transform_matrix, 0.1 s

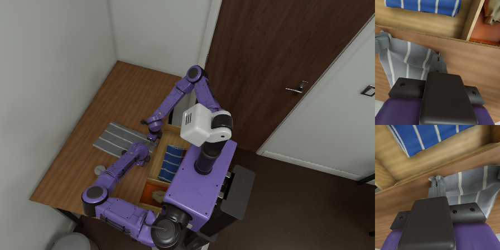R 383 -244 144, -1 3 -100, -2 100 3, 2. L 371 -95 151, 1 -18 -98, -15 97 -18, 2. Base. Camera 60 375 1365, 13 -56 -82, -90 -41 14
right matrix: -1.000 -0.016 -0.014 0.383 -0.017 0.999 0.034 -0.244 0.014 0.034 -0.999 0.144; gripper: 0.002
left matrix: -0.989 -0.148 0.014 0.371 -0.148 0.972 -0.185 -0.095 0.013 -0.185 -0.983 0.151; gripper: 0.002
base: 0.000 0.000 0.000

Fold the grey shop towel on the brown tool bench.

right matrix: -0.997 -0.067 -0.040 0.387 -0.070 0.994 0.084 -0.243 0.035 0.086 -0.996 0.168; gripper: 0.000
left matrix: -0.991 -0.128 -0.024 0.374 -0.123 0.983 -0.138 -0.094 0.042 -0.134 -0.990 0.173; gripper: 0.000
